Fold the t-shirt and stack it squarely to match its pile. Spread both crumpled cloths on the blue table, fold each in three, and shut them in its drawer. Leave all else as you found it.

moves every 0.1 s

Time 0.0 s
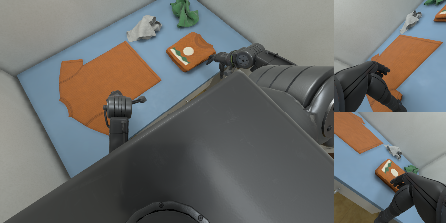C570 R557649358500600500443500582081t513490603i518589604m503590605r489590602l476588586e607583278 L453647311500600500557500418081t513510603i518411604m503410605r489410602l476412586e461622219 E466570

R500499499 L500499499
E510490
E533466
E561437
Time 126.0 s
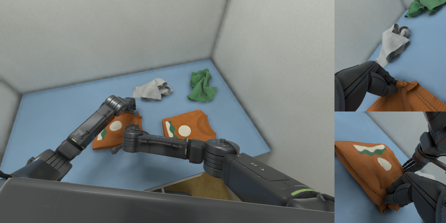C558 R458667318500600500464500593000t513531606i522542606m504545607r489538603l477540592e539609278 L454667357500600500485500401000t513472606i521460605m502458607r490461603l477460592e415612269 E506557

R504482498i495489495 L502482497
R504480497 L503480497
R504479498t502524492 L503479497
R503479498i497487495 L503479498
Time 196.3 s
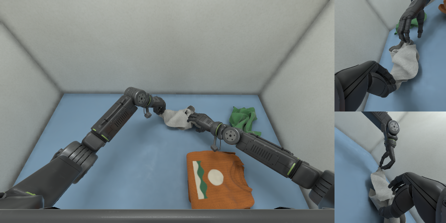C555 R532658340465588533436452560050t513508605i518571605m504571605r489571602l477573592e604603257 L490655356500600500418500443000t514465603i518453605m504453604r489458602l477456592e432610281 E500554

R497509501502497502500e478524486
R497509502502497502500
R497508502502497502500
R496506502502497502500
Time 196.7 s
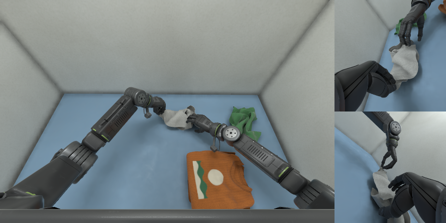C555 R531661341462586534435449557050t513508605i518571605m504571605r489571602l477573592e598610253 L490655356500600500418500443000t514465603i518453605m504453604r489458602l477456592e433610281 E500554

R496504502502497502500
R496502503
R495501503
R494500503
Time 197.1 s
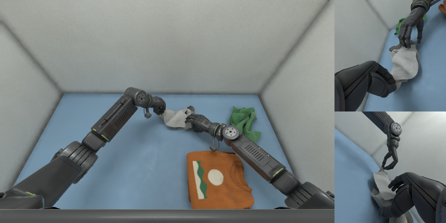C555 R530663342459585534435447554050t513508605i518571605m504571605r489571602l477573592e594613253 L490655356500600500418500443000t514465603i518453605m504453604r489458602l477456592e433610281 E500554

R493500504
R493499504
R494499504
R494499504
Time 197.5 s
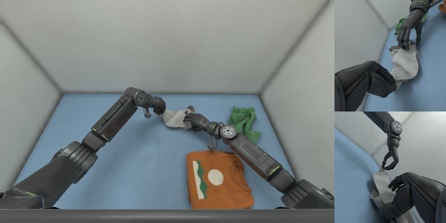C555 R528663343459585534435447554050t513508605i518571605m504571605r489571602l477573592e592613255 L490655356500600500418500443000t514465603i518453605m504453604r489458602l477456592e433610281 E500554

R494499504
R494499503
R494499503
R495499502
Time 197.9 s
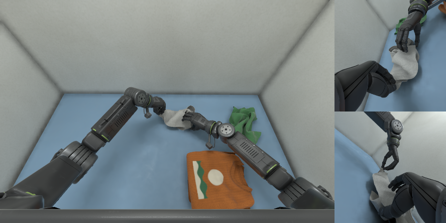C555 R526663345459585534435447554050t513508605i518571605m504571605r489571602l477573592e591614256 L490655356500600500418500443000t514465603i518453605m504453604r489458602l477456592e433610281 E500554

R496499502
R497499502
hold
hold
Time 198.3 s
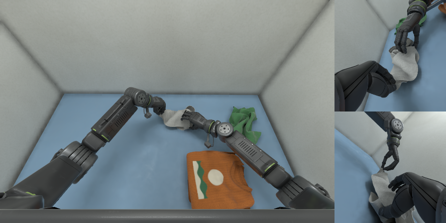C555 R525663346459585534435447554050t513508605i518571605m504571605r489571602l477573592e590614257 L490655356500600500418500443000t514465603i518453605m504453604r489458602l477456592e433610281 E500554

hold
R499499499t500504500i500497500m500497500r500497500l500498500
Rt500506500i500495500m500495500r500495500l500496500
Rt500506500i500495500r500495500
Rt500505500i500495500m500495500r500495500l500497500
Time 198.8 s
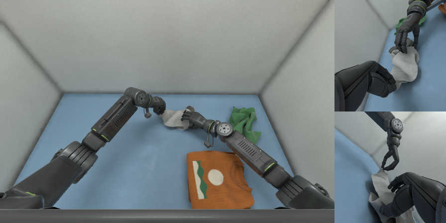C555 R525663346459585534435447554042t513513605i518567605m504567605r489567602l477569592e590614257 L490655356500600500418500443000t514465603i518453605m504453604r489458602l477456592e433610281 E500554

Rt500504500i500495500m500495500r500495500l500497500
Rt500504500i500495500m500495500r500495500l500497500
Rt500504500i500495500m500495500r500495500l500497500
Rt500504500i500495500m500495500r500495500l500497500
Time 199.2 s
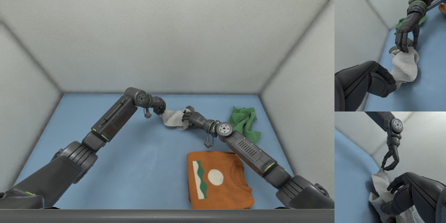C555 R525663346459585534435447554031t513517605i518561605m504561605r489561602l477566592e590614257 L490655356500600500418500443000t514465603i518453605m504453604r489458602l477456592e433610281 E500554

Rt500504500i500495500m500495500r500495500l500497500
Rt500505500i500495500m499495500r500495500l500497500
Rt500505500i500495500m499495500r500495500l500496500
Rt500505500i500495500m500495500r500495500
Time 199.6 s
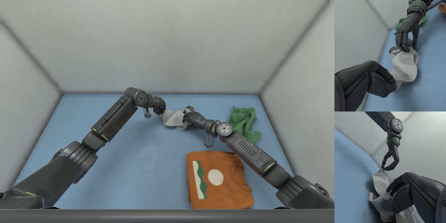C555 R525663346459585534435447554020t513522605i518555605m503555605r489555602l476562592e590614257 L490655356500600500418500443000t514465603i518453605m504453604r489458602l477456592e433610281 E500554

Rt500505500i500495500m500495500r500495500l500496500
Rt500505500i500495500m500495500r500495500l500495500
Rt500505500i500495500m500495500r500495500l500495500
Rt500505500i500495500m500495500r500495500l501494500
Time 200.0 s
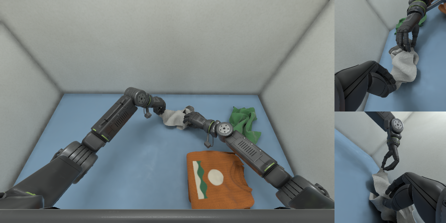C555 R525663346459585534435447554009t513528605i518549606m503549605r489549602l476557592e590614257 L490655356500600500418500443000t514465603i518453605m504453604r489458602l477456592e433610281 E500554

Rt500505500i500494500m500495500r500495500l501494500
Rt499506500i500494500m500495500r500495500l500494500
Rt499506500i500494499m500495500r500495500l500494500
Rt500507499i500494498m500494499r500495500l500494500
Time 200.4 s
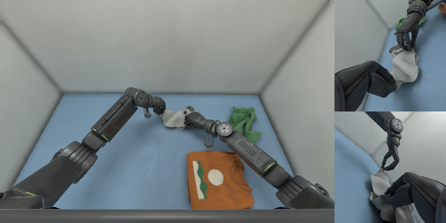C555 R525663346459585534435447554000t513532606i518544606m503544606r489543602l477550592e590614257 L490655356500600500418500443000t514465603i518453605m504453604r489458602l477456592e433610281 E500554

Rt500509499i500494498m500494499r500495500l500494499
Rt501508498i499496499m500497499l500492499
Rt501515495i499493498m501496498
Rt502522492i498488495m501493496
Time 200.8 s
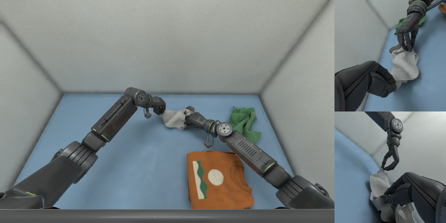C555 R525663346459585534435447554000t512533606i518543606m503543607r489539602l476541592e590614257 L490655356500600500418500443000t514465603i518453605m504453604r489458602l477456592e433610281 E500554

Rt502523492i498488495m501492496
Ri498488495
hold
hold
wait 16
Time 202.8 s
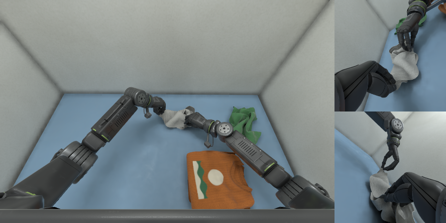C555 R525663346459585534435447554000t512535606i517544606m502543607r489538602l477540591e590614257 L490655356500600500418500443000t514465603i518453605m504453604r489458602l477456592e433610281 E500554

R500496499500501499500 L498497498500499500500
R501492499499502499500 L497494498500498500500
R502485499499504498500 L494490497500496500500
R502480499498505498500 L493486496500495500500
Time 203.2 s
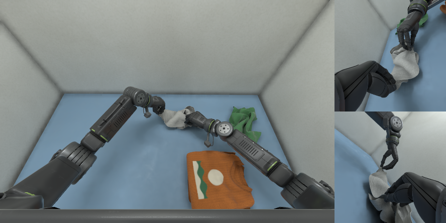C555 R525660346461586534436448556000t512535606i517544606m502543607r489538602l477540591e593612258 L489653356500600500419500441000t514465603i518453605m504453604r489458602l477456592e432610280 E500554

R503476498498506498500 L491484496500494500500
R502474498498506499500 L490483496500493500500
R502473497499506500500 L490483496500493500500
R502473497498506499500 L490482496500493500500
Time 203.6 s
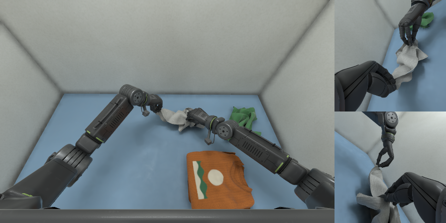C555 R526652345465587535439450561000t512535606i517544606m502543607r489538602l477540591e599606260 L486648355500600500424500435000t514465603i518453605m504453604r489458602l477456592e429611278 E500554

R503473498498507498500 L490482495499494500500
R503475499498507498500 L490483496500494500500
R504479499499506498500 L492486496500495500500
R503484499499505499500 L494489497500496500500
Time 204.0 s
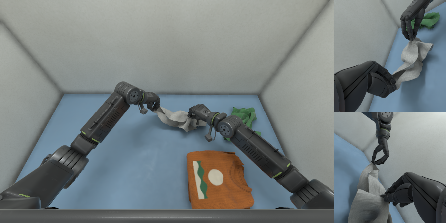C555 R528645345469588535442453567000t512535606i517544606m502543607r489538602l477540591e597610254 L484643354500600500428500430000t514465603i518453605m504453604r489458602l477456592e426611278 E500554

R502490499
hold
L499498499
hold
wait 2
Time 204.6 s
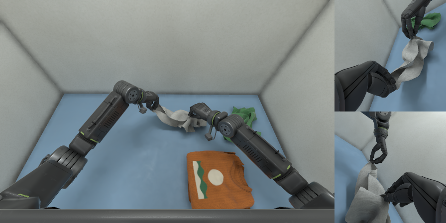C555 R528643345470588536443453568000t513535606i517544606m502543607r489538602l477540591e596611253 L483642354500600499429500429000t514465603i518453605m504453604r489458602l477456592e425610277 E500554

Rt501516494i500490496m501495497r500503501l499503501
Rt500499499i501504500m501508500r499512502l497512503
Rt500483500i500519501m500519500r499525501l498526502
Rt500474499i500523500m500523500r499526500l501529499
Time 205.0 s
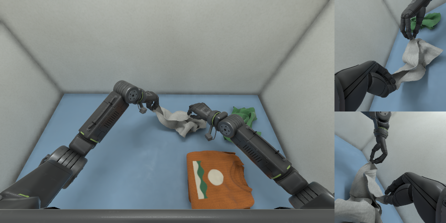C555 R528643345470588536443453568013t513529606i518554607m503554607r488554604l473557594e596611253 L483642354500600499429500429000t514465603i518453605m504453604r489458602l477456592e425610277 E500554

Rt500474499i499520499m501516499r501518499
Ri499512498m501512498
Rt500493499r501506499l501504499
Rt500498500l501501500
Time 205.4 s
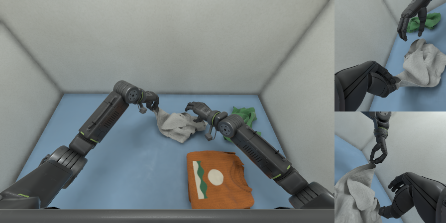C555 R528643345470588536443453568048t513508604i518569605m503569605r489568603l476572592e596611253 L483642354500600499429500429000t514465603i518453605m504453604r489458602l477456592e425610277 E500554

Rm500502500
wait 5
R500499498 L499498499500499499500
R501498498501500500500 L497496498501499499500
R503496496 L495493498502499498500
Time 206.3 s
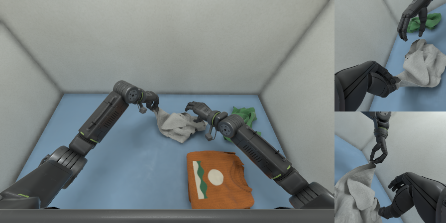C555 R528643345470588536443453568050t513508605i517570605m503571605r489571603l477572592e596611253 L483642354500600499429500429000t514465603i518453605m504453604r489458602l477456592e425611277 E500554

R504495495502499501500 L493490498503499498500
R505493494 L491486498503498497500
R505493493502499501500 L489482497504497497500
R506491492502499501500 L486479497504497496500
